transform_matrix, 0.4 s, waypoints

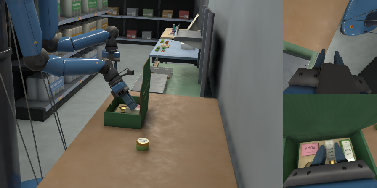R 515 -39 59, 62 -24 -75, -13 -97 20, 31. L 377 302 119, 0 -2 -100, -100 -8 0, 31. Base. Camera 556 -1426 573, 0 95 -31, 100 2 4
right matrix: 0.776 -0.132 0.616 0.515 0.021 -0.972 -0.235 -0.039 0.630 0.196 -0.752 0.059; gripper: 0.031
left matrix: 0.081 -0.997 0.003 0.377 -0.997 -0.081 -0.021 0.302 0.021 -0.001 -1.000 0.119; gripper: 0.031
base: 0.000 0.000 0.000

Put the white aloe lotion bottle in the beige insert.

right matrix: 0.735 -0.142 0.664 0.516 -0.040 -0.985 -0.167 -0.039 0.677 0.096 -0.729 0.054; gripper: 0.026
left matrix: 0.081 -0.997 0.003 0.376 -0.997 -0.081 -0.021 0.302 0.021 -0.001 -1.000 0.120
